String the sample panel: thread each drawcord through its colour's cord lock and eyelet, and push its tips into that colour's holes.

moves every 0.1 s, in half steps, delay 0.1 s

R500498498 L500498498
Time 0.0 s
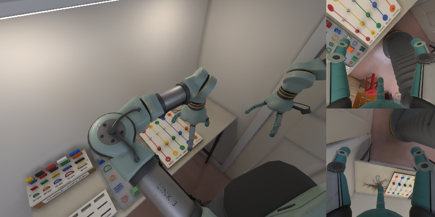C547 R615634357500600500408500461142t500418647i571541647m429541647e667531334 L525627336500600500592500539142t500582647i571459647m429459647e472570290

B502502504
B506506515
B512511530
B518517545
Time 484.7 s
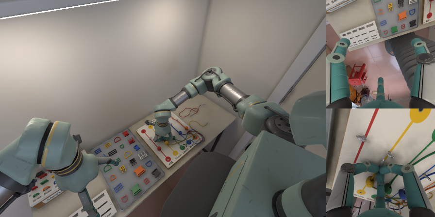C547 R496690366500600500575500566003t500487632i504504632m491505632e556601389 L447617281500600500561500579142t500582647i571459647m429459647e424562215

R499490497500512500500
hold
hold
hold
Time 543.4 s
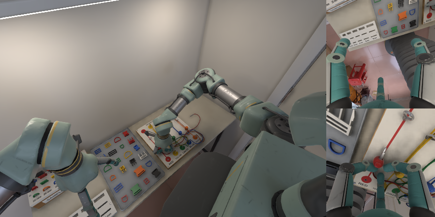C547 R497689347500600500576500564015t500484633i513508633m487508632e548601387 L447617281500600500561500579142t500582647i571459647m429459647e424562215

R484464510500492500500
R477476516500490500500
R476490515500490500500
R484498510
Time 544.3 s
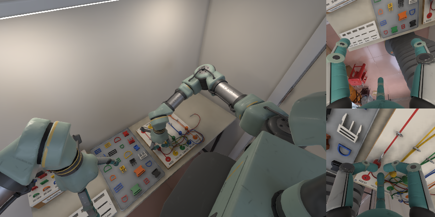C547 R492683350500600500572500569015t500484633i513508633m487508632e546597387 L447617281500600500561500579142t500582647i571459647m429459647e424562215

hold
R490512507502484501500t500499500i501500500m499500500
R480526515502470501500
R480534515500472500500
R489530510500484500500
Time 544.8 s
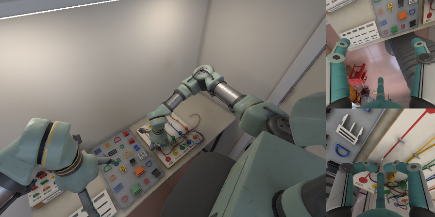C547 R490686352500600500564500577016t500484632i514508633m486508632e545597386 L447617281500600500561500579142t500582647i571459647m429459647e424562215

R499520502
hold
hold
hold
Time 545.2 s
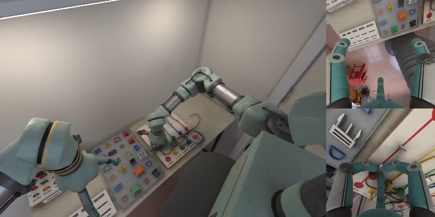C547 R489690353500600500561500580017t500484633i514508633m486509632e543600386 L447617281500600500561500579142t500582647i571459647m429459647e424562215

Ri495498500
hold
Ri495498500m499500500
Ri495497500
Ri496497500
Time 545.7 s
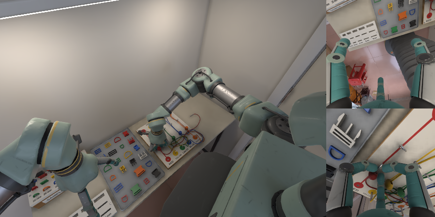C547 R489690353500600500561500580014t500483633i510506633m486509632e543600386 L447617281500600500561500579142t500582647i571459647m429459647e424562215

Ri495497500
Rt500501500i499499499m501499500
Rt500503499i497498497m504497498
Rt500504498i497498496m505496497
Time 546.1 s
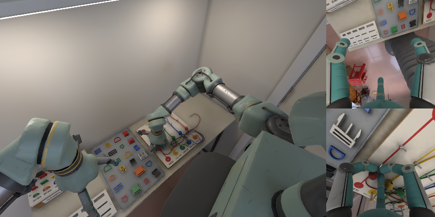C547 R489690353500600500561500579011t500484633i506504633m485509632e543600386 L447617281500600500561500579142t500582647i571459647m429459647e424562215

hold
Rt500504498i498497498m504497498
Ri499497499
R495498506500502500500i500497500m502497499
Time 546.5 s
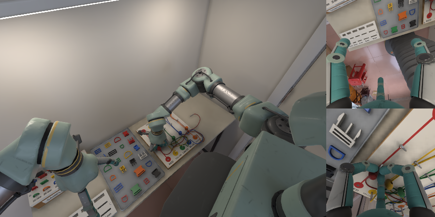C547 R489690353500600500561500579007t500485632i504504631m488508631e544600386 L447617281500600500561500579142t500582647i571459647m429459647e424562215

R484498517500508500500i498497499
R475498526500512500500
R471500531500516500500
R474502528500514500500m501500500
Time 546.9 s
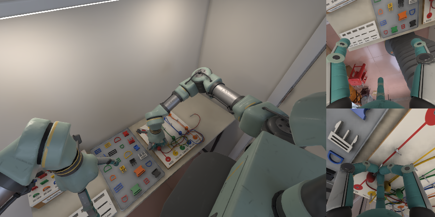C547 R487690355500600500564500577005t500486631i504504632m489506630e543600385 L447617281500600500561500579142t500582647i571459647m429459647e424562215

R483504519502510501500t500502500i499498498
R494506508502506501500
hold
hold
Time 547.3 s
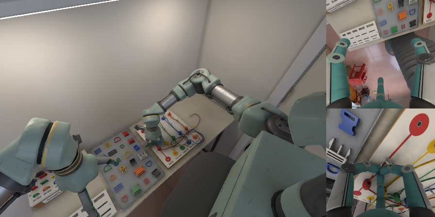C547 R483691359500600500569500572004t500487632i504504632m489506631e541601385 L447617281500600500561500579142t500582647i571459647m429459647e424562215

hold
hold
Rt500501500i501498499m500500501
Rt500498500i506501500m498501501
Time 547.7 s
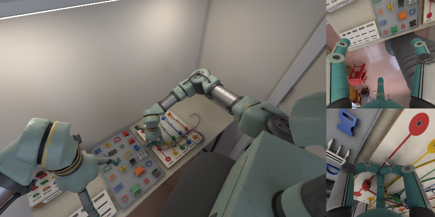C547 R483691359500600500569500572004t500487632i504504632m490506631e541601385 L447617281500600500561500579142t500582647i571459647m429459647e424562215

Rt500497501i510503501m497502502
Rt500497501i510504501
Ri508504501m498501501
R501494498i506502501
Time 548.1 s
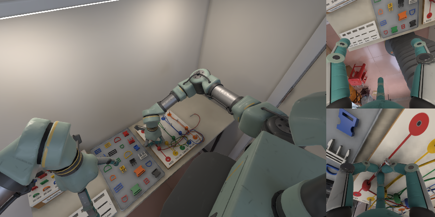C547 R483691359500600500569500572012t500485632i511507632m488507632e541601385 L447617281500600500561500579142t500582647i571459647m429459647e424562215

R503478497t500499500
R510462493500502500500t500499500
R523460484500506500500
R535474476500510500500i499499500
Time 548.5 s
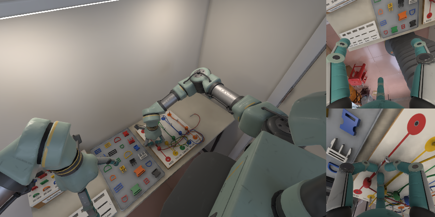C547 R483688359500600500570500572018t500484632i516509633m487508633e542599385 L447617281500600500561500579142t500582647i571459647m429459647e424562215

R531486481i497499500
R516494490
hold
hold
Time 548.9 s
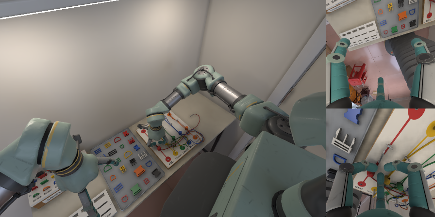C547 R488685356500600501573500569017t500484632i515508633m487508633e545597387 L447617281500600500561500579142t500582647i571459647m429459647e424562215

hold
hold
hold
R492514503
R484528506500498500500
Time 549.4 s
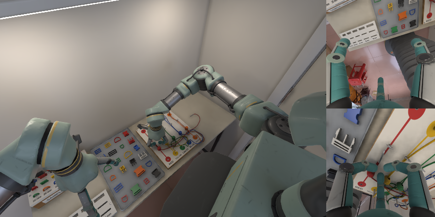C547 R488685356500600500573500569016t500484632i514508633m487508633e545597386 L447617281500600500561500579142t500582647i571459647m429459647e424562215

R484534506500496500500
R491526505
R499516502
hold
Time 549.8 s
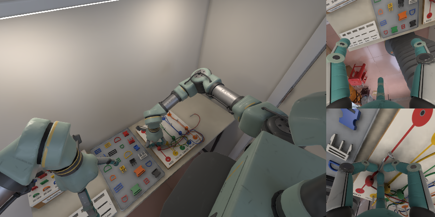C547 R485690357500600500572500570016t500484632i514508633m487508633e542601385 L446617281500600500561500579142t500582647i571459647m429459647e424562215

hold
hold
hold
Rt500505500i496498500m504498500
hold
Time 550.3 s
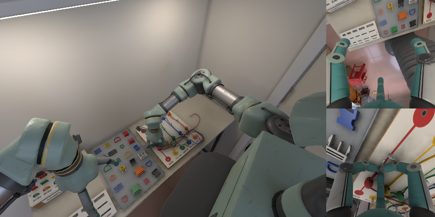C547 R485691357500600500571500570016t500484632i513508633m487508632e542601385 L447617281500600500561500579142t500582647i571459647m429459647e424562215

Ri496497500m504498500
Rt500504500i496497500m504498500
Rt500499500i496497500m499500500
Ri496497500m499500500
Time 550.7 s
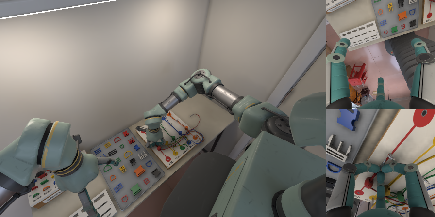C547 R485691357500600500571500570006t500489633i509506633m490506633e542601385 L447617281500600500561500579142t500582647i571459647m429459647e424562215

Ri495497500
Rt500501499i499499499m501499499
Rt500504499i498498498m504498498
R503500497t500504498i497498497m505497497
hold
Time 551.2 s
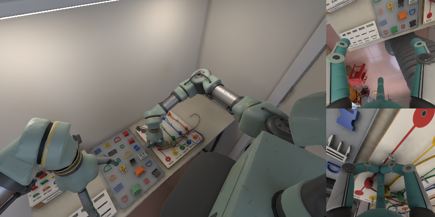C547 R485691357500600500571500570005t500488632i506504632m491506632e542601385 L447617281500600500561500579142t500582647i571459647m429459647e424562215

Ri497497497m503497498
R503498499
R503494499
R503490499
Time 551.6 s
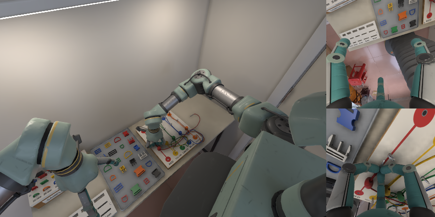C547 R485691357500600500571500570004t500488632i506505632m492506632e542601385 L447617281500600500561500579142t500582647i571459647m429459647e424562215

R503486499
R501484498500506500500
R499486497500518500500
R499490497500522500500
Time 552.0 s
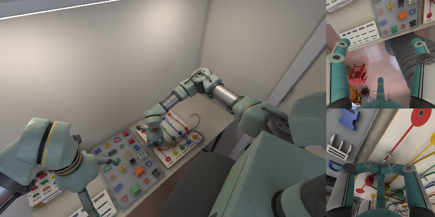C547 R485689357500600500573500569004t500488632i506505632m492506632e543600385 L447617281500600500561500579142t500582647i571459647m429459647e424562215

R501494498500516500500
hold
hold
R501498498
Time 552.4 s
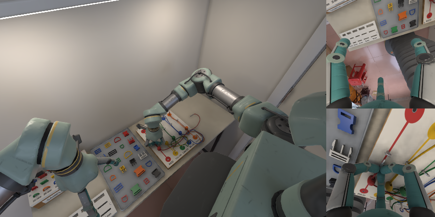C547 R485689357500600500579500562004t500488632i506505632m492506632e543601385 L447617281500600500561500579142t500582647i571459647m429459647e424562215

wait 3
R501498498500512500500
R498500499500522500500
R494500504500522500500
R491500511500514500500
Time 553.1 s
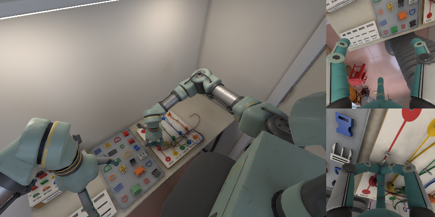C547 R485689357500600500584500555004t500488632i506505632m492506632e543601385 L447617281500600500561500579142t500582647i571459647m429459647e424562215

R490498513
R491498511
R492498507
R494496508
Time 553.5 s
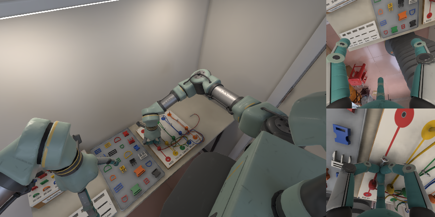C547 R483689359501600500586500552004t500488632i506505632m492506632e542602385 L447617281500600500561500579142t500582647i571459647m429459647e424562215

R495496506
R497496507
R498498505
R498496504
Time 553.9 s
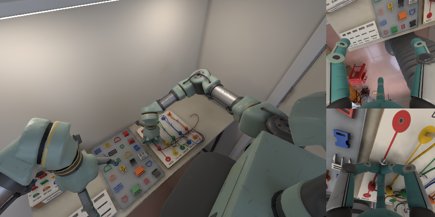C547 R482689361500600500586500552004t500488632i506505632m492506632e541602384 L447617281500600500561500579142t500582647i571459647m429459647e424562215

R499496502
hold
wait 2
Ri498498498m502498498
Rt500500499i502500499m499499499
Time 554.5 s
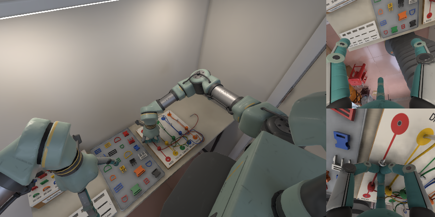C547 R481689361500600500586500552004t500488632i506505632m492506632e541601384 L447617281500600500561500579142t500582647i571459647m429459647e424562215

Rt500498500i506502500m496501500
Rt500497501i507503501m495502501
Rt500497501i507503501m495502501
Ri506502501
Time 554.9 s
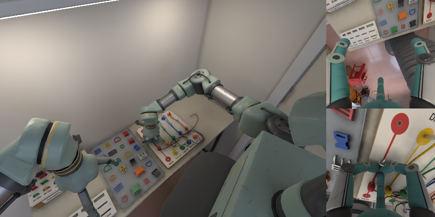C547 R481689361500600500586500552011t500486632i511507632m488507632e541601384 L447617281500600500561500579142t500582647i571459647m429459647e424562215

R508498497499494502500
R521496492499482502500i503500501
R529498489500476500500
R528498491500476500500i499499500m501500500
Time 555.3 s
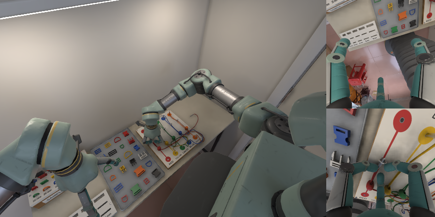C547 R483689360500600500582500557017t500484633i515508633m486508632e543601385 L446617281500600500561500579142t500582647i571459647m429459647e424562215

R520502494500484500500i498499500
R512508499
R501510503
R493506510
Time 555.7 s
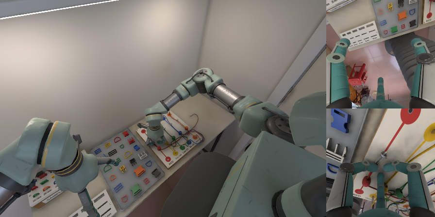C547 R486690360500600500576500564015t500484633i514507633m487508632e545601386 L447617281500600500561500579142t500582647i571459647m429459647e424562215

R489500515
R488498517
R487498518t500500501
R486496518
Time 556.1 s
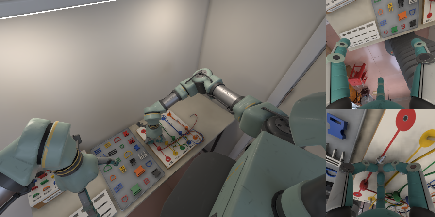C547 R484690362500600500577500564015t500485632i514507633m487508632e544601386 L447617281500600500561500579142t500582647i571459647m429459647e424562215

R490488513
R495472506
R492464507502496501500
R484466506500490500500
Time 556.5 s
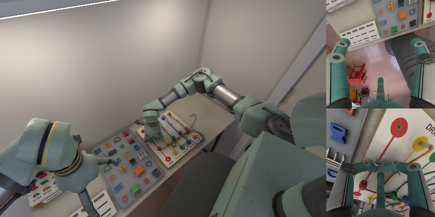C547 R482688364500600500576500564014t500485633i514507633m487508632e543600385 L447617281500600500561500579142t500582647i571459647m429459647e424562215

R481476507500486500500
hold
hold
R501498498
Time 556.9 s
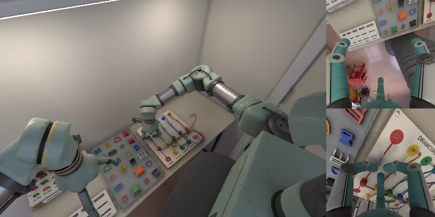C547 R479684366500600500572500569015t500485633i514507633m487508632e542597385 L447617281500600500561500579142t500582647i571459647m429459647e424562215

hold
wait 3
R490500507500486500500t500499500i501501500m499500501
R483502514501474498500
R482508516501476498500m499500500
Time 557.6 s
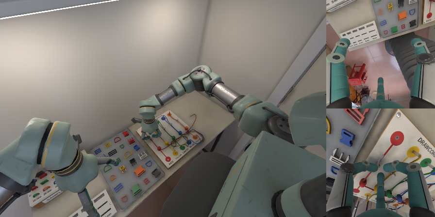C547 R478684366500600500569500573015t500484633i514508633m487508633e541597385 L447617281500600500561500579142t500582647i571459647m429459647e424562215

R490514508500486500500
R497520501
R501520498
R503520499
